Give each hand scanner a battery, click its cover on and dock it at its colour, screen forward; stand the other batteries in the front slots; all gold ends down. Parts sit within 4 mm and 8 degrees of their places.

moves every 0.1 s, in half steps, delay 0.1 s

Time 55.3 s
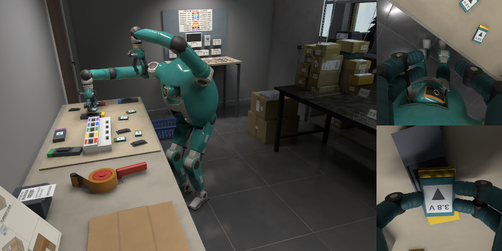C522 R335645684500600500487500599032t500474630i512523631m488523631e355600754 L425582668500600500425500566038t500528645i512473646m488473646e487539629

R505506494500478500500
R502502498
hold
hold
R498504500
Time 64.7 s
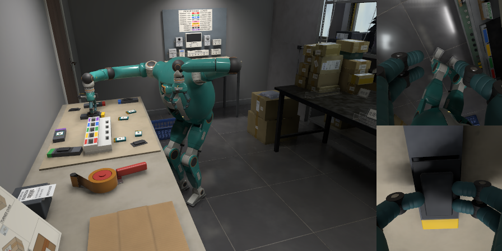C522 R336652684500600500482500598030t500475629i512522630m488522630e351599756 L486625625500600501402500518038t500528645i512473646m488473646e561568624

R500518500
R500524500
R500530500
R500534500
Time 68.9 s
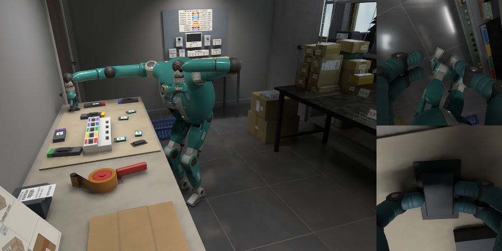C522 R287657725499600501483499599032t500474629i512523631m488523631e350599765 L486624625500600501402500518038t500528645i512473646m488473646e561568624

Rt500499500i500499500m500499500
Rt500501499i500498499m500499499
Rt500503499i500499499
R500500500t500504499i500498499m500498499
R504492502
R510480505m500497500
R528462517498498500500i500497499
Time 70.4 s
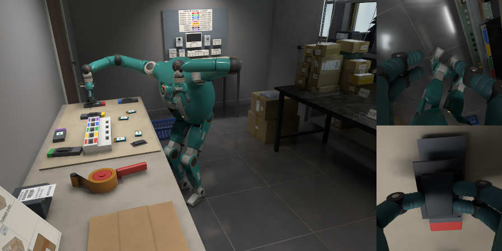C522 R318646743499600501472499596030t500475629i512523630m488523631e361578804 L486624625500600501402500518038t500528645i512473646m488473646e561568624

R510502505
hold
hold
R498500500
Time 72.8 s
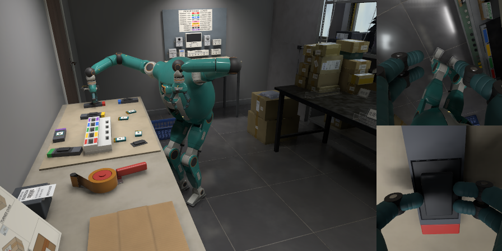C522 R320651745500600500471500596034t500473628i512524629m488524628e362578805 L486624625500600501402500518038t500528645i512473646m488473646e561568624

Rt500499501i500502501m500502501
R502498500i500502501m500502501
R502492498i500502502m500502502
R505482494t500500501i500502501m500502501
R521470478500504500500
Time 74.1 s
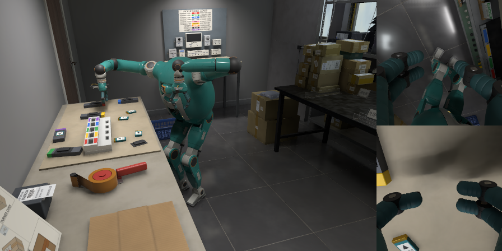C522 R355643707500600501487499599038t500472629i512527630m488527630e352590783 L486624625500600500402500518038t500528645i512473646m488473646e561568624

R579524418498512498500
R559524440498510500500
R538520462
R518510482
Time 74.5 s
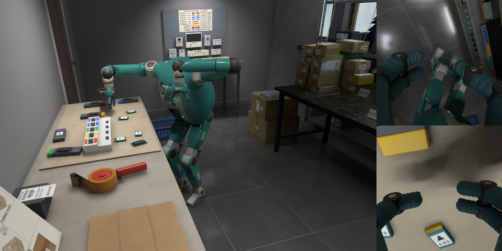C522 R366647695499600500492500600038t500472629i512527630m488527630e350598767 L486625625500600501402500518038t500528645i512473646m488473646e561568624

hold
hold
hold
B502502504
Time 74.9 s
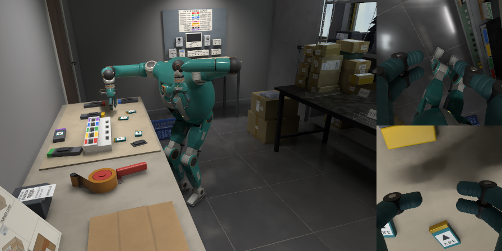C522 R366648695499600500492500600038t500472629i512527630m488527630e350598767 L486624625500600501402500518038t500528645i512473646m488473646e561568624

B507508515
B514516531
B521524546
B525530556
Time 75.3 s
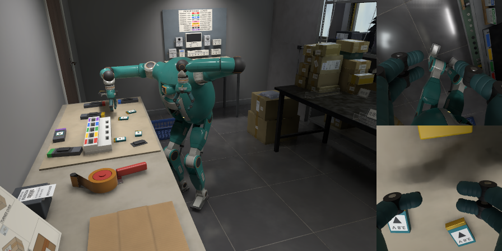C522 R374648672500600500482500598038t500472629i512527630m488527630e350598747 L500624616500600500400500508038t500528645i512473646m488473646e572568622

B526532561
B526531560
B523528552
B518522541
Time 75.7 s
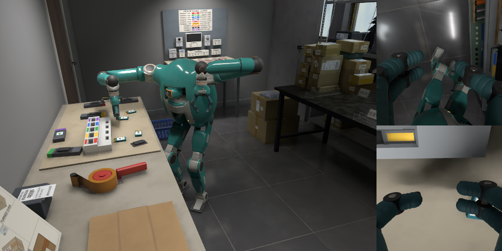C522 R389648640500600500467500594038t500472629i512527630m488527630e354598705 L522625604500600501400500493038t500528645i512473646m488473646e595568622

B511513526
B505505512
B506504512
B515510526
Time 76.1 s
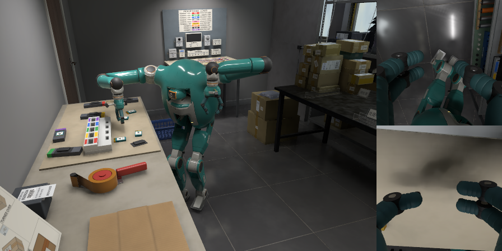C522 R396647628500600499461501592038t500472629i512527630m488527630e358598692 L532624601500600500401500486038t500528645i512473646m488473646e602568623

B526518544
B534524557
B538527564
B537526563
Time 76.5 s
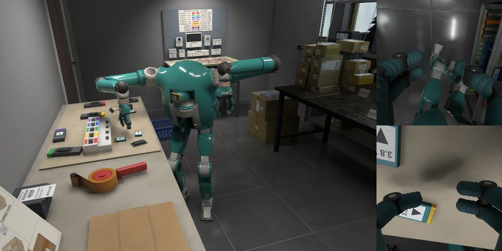C522 R414648598500600500447500585038t500472629i512527630m488527630e366598655 L552625591500600500404500471038t500528645i512473646m488473646e619568625

B532522555
B524517541
B514510524
hold
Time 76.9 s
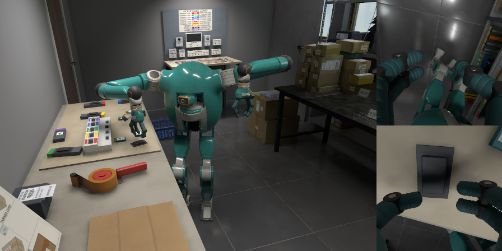C522 R433648575499600500437500578038t500472629i512527630m488527630e378598625 L571625586499600501409500459038t500528645i512473646m488473646e632568628

hold
hold
hold
hold
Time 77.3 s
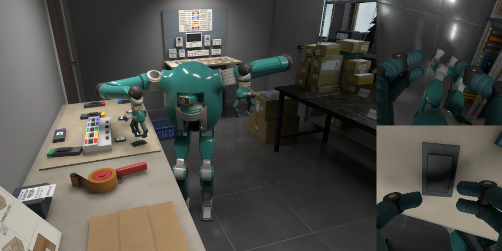C522 R432648576500600500437500578038t500472629i512527630m488527630e378598626 L570625587500600500409500459038t500528645i512473646m488473646e632568628

hold
hold
R496500500500504500500
R494500495500508500500
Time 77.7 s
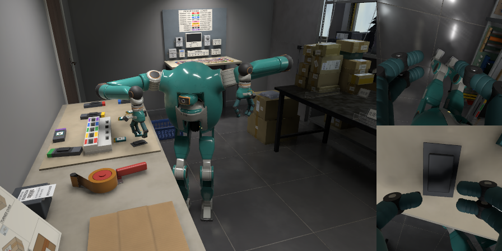C522 R432648576500600500439500579038t500472629i512527630m488527630e378598626 L570625587500600500409500459038t500528645i512473646m488473646e632568628

R491500493500512500500
R487500493500516500500
R489506495500514500500
R492512497500510500500
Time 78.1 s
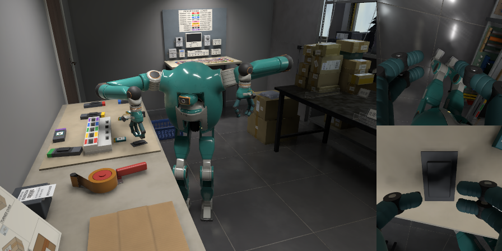C522 R429648574500600500447500585038t500472629i512527630m488527630e377598626 L570625587500600500409500459038t500528645i512473646m488473646e632568628

R496526498500506500500
R498538498
R500538500
R500528500t500505500i500496500m500496500
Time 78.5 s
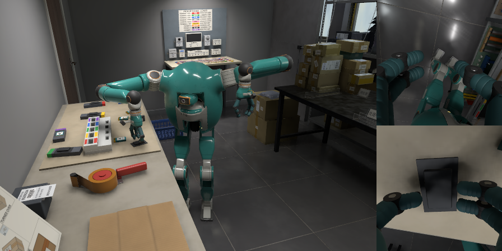C522 R429655574500600500448500586038t500472629i512527630m488527630e377601627 L570625587500600500409500459038t500528645i512473646m488473646e632568628

R500516500t500506500i500495500
R500508500m500496500
Rt500498500i500495500m500496500
Rt500499499i500499500m500499500
Rt500501499i500498500m500499500
Rt500503499i500499500
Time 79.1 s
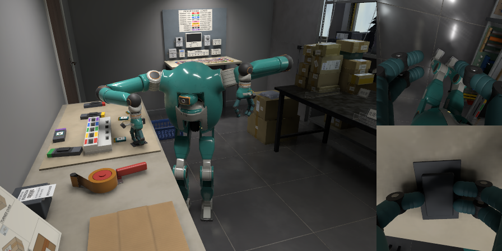C522 R429657574499600500448500586031t500475629i512523630m488523630e377602627 L570625587500600500409500459038t500528645i512473646m488473646e632568628

R500500500t500504499i500498500m500498500
R498492500500502498500
R490482503500504498500
R467462508500514500500i500497499
R442448516500528500500m500497499
R415442523500540500500
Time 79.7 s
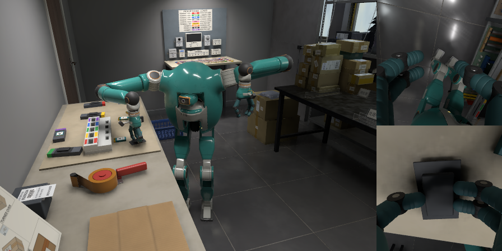C522 R424651575500600500455500589031t500476629i512523631m488523630e374597632 L570625587500600500409500459038t500528645i512473646m488473646e632568628

R394444529500548500500
R382456529502554500500
R378472531502554500500
R376486533500554500500
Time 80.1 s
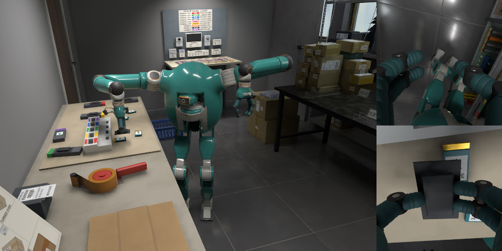C522 R398640583500600500495500600030t500476629i512523630m488523630e367586650 L570625587499600500409500459038t500528645i512473646m488473646e632568628

R374496534500554500500
R369500536500554500500
R372502534500552500500
R372502534502554500500
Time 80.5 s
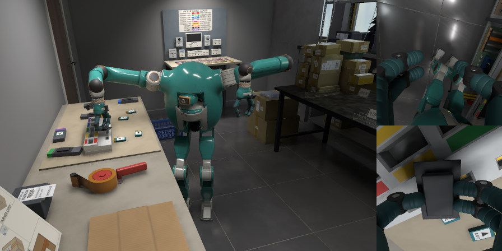C522 R370639590500600500535500594030t500476629i512523630m488523630e366576665 L570625587499600500409500459038t500528645i512473646m488473646e632568628

R372502534502554500500
R372502534500554502500
R372504534500554502500
R372512534500554502500
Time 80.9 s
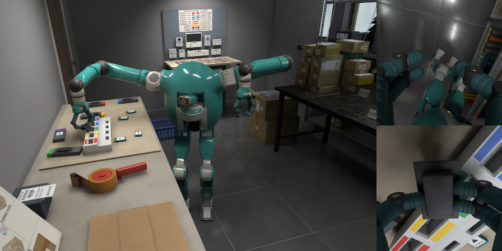C522 R346639597500600500566500575030t500476629i512523630m488523630e367573668 L570625587499600500409500459038t500528645i512473646m488473646e632568628

R376520533500552500500
R382528531502550500500
R394530527502546502500e494546459
R423526520500534502500
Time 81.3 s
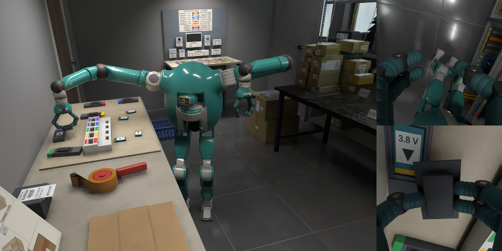C522 R317645605501600500591499541030t500476629i512523630m488523630e365582662 L570624587500600500409500459038t500528645i512473646m488473646e632568628

R453516511500520502500
R477508506502510502500
hold
hold
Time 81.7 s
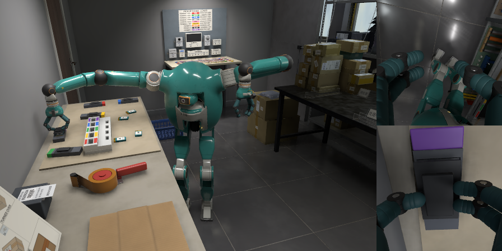C522 R311647607500600500595500531030t500476629i512523630m488523630e365586658 L570625587500600500409500459038t500528645i512473646m488473646e632568628

hold
R504504498
R506510497
R504514498
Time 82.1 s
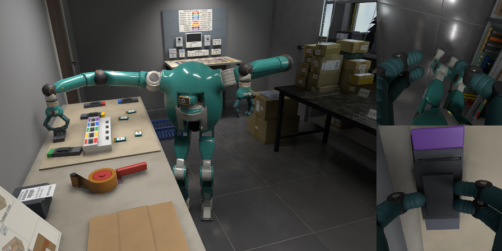C522 R311647607500600500595500532030t500476629i512523630m488523630e365585658 L570625587500600500409500459038t500528645i512473646m488473646e632568628

R502518500
R500518500
R500516500
R500518500498500500500
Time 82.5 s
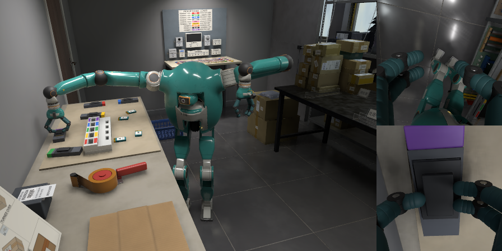C522 R312651607500600500595500532030t500476629i512523630m488523630e365586658 L570625587500600500409500459038t500528645i512473646m488473646e632568628

R500524500
R500530500
R500536498502498498500
hold
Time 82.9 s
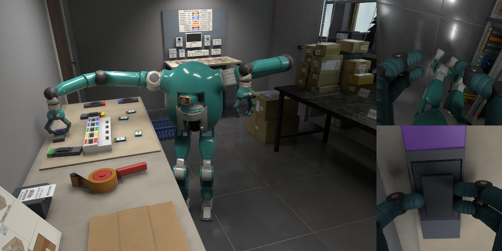C522 R312652607499600499595501531030t500475628i512522628m488522629e365587658 L571625587499600500409499459038t500528645i512473646m488473646e632568628

R500530498
R500514498
R500498498t500503501
R500496498t500501500i500499500m500499500
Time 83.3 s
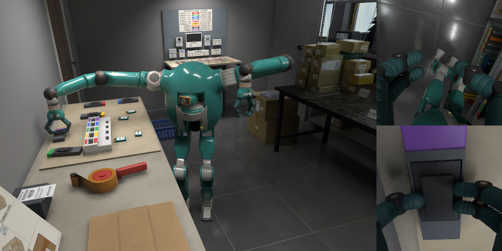C522 R312652607500600500595500532030t500475628i512523629m488523629e365587658 L570625587500600500409500459038t500528645i512473646m488473646e632568628

R500496500t500499499i500500499m500500499
Rt500497499i500502499m500502499
Ri500502499m500502499
hold
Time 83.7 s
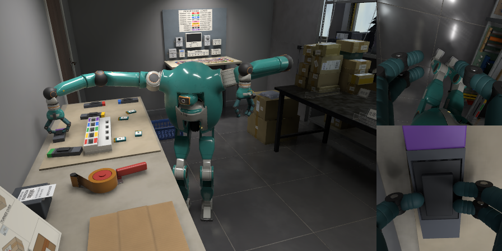C522 R312651606500600500595500532035t500473628i512524629m488524629e365587658 L570624587500600500409500459038t500528645i512473646m488473646e632568628

Ri500502500m500502500
R500498500t500499501i500502501m500502501
R500492500
R500482500t500499502i500502502m500502502
R500466500
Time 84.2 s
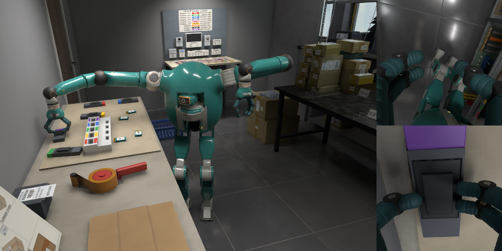C522 R312649607500600500595500532038t500471629i512526630m488526630e365586658 L570624587500600500409500459038t500528645i512473646m488473646e632568628

R500456500
R500462500
R500474500
hold
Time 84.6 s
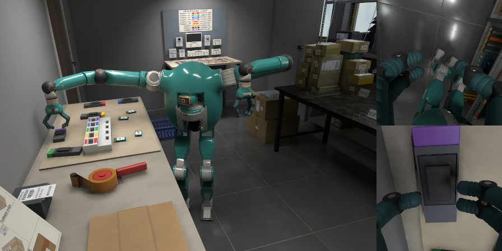C522 R312641607500600500595500532039t500471630i512527631m488527631e365584658 L570625587500600500409500459038t500528645i512473646m488473646e632568628

R500496500
hold
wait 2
Rt500495506i500506506m500506506
Rt500483514i500520514m500520514
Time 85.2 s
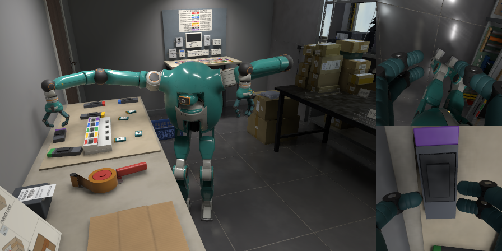C522 R312641607500600500595500532045t500468633i512531634m488531634e365584658 L570625587500600500409500459038t500528645i512473646m488473646e632568628

Rt500467516i500536516m500536516
Rt500460509i500539509m500539509
hold
hold
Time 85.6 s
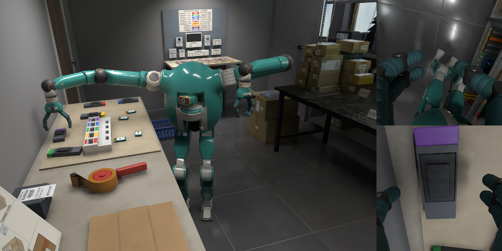C522 R312641606500600500595500532123t500430646i512570647m488570647e365584658 L570625587500600500409500459038t500528645i512473646m488473646e632568628

Rt500495499
Ri500501500m500501500
Rt500505500i500495500m500495500
Rt500513500i500487500m500487500
hold
Rt500510500i500489500m500489500
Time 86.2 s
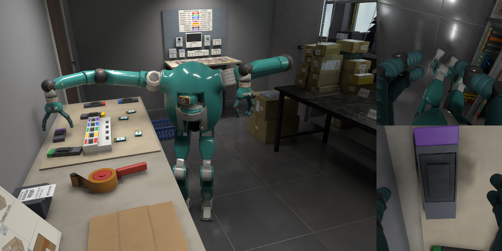C522 R312641607500600500595500532114t500434646i512565647m488565647e365584658 L570625587500600500409500459038t500528645i512473646m488473646e632568628

Rt500507500i500488500m500488500
Rt500506500i500488500m500488500
Rt500505500i500488500m500488500
Rt500506500i500488500m500488500
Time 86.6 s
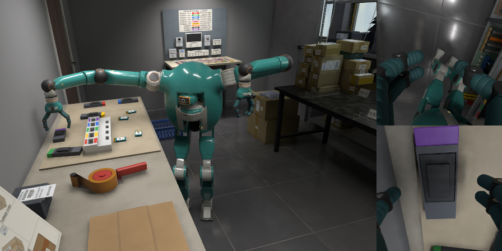C522 R312641607500600500595500532089t500444646i512549647m488549647e365584658 L570625587500600500409500459038t500528645i512473646m488473646e632568628

Rt500507500i500495500m500495500
Rt500508500i500495500m500495500
Rt500509500
Rt500501500i500497500m500497500
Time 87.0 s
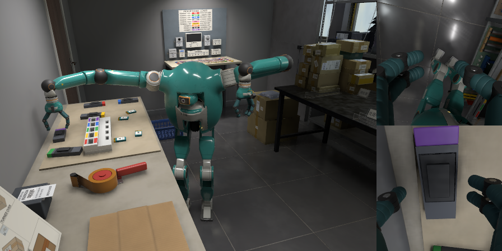C522 R312641607500600500595500532075t500451646i512543647m488543647e365584658 L570625587500600500409500459038t500528645i512473646m488473646e632568628

Rt500511500i500488499m500488499
Rt500503500i500499500m500499500
Rt500503500
hold
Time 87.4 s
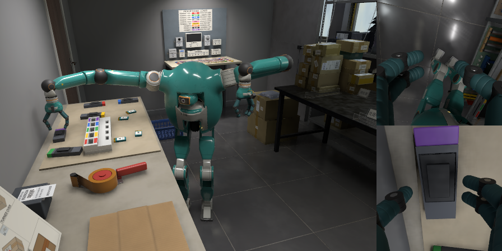C522 R312641607500600500595500532062t500458646i512537646m488537646e365584658 L570625587500600500409500459038t500528645i512473646m488473646e632568628

hold
R500502498
R500504496500502500500
R503516494
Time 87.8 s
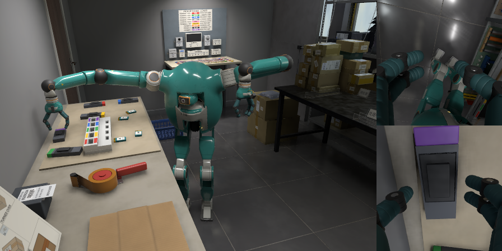C522 R312642606500600500595500532066t500458646i512540647m488540647e365584658 L570625587500600500409500459038t500528645i512473646m488473646e632568628

R502526496
R500536498
R500538500
R500534500
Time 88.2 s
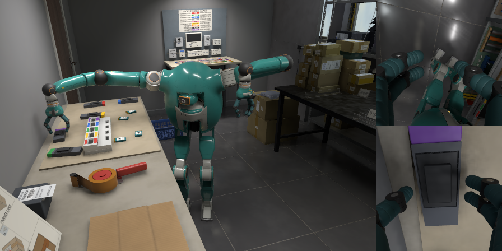C522 R312648606500600500595500532066t500458646i512540647m488540647e365586658 L570625587500600500409500459038t500528645i512473646m488473646e632568628

R500524500t500504500i500496500m500496500
R500514500t500505500i500495500m500495500
Ri500495500m500495500
Rt500505500i500495500m500495500
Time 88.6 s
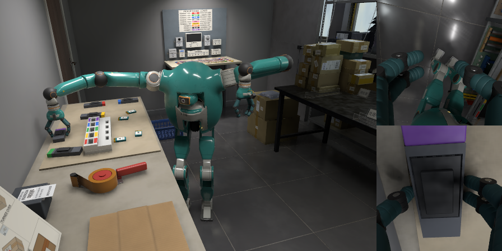C522 R312652605500600500595500532058t500461646i512537647m488537647e365587657 L570625587500600500409500459038t500528645i512473646m488473646e632568628

Rt500505500i500495500m500495500
Rt500500499i500495500m500499500
Rt500512497i500491498m500491498
R500500500t500525493i500483496m500482496
Rt500535488i500476493m500475493
R502498500 L498498500
R506488499500494500500t500534489i500474493m500474493 L489492495502504502500
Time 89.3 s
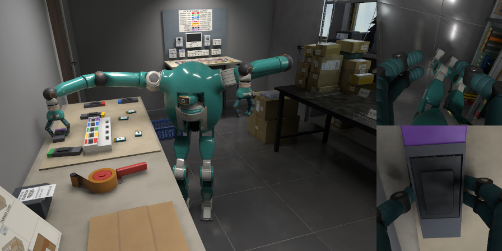C522 R312652605500600500595500532052t500465645i512533646m488534646e365587658 L570624587500600500409500459038t500528645i512473646m488473646e632568628

R516476500498484498500t500533489 L473482489503510506500
R539458496494462495500 L450466478507518513500
R563442493491438491500 L429452470510526519500
R583434491487418489500 L413444464509532525500
